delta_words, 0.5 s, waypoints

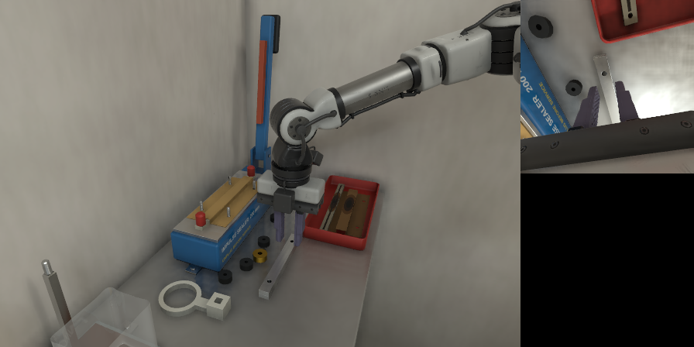R 54 387 537, 1 100 0, 92 0 -39, 25. Base. Camera 428, 0 43 90, 100 0 0

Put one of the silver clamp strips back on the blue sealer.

R down 18 away 1 tipaway 0 B500500500
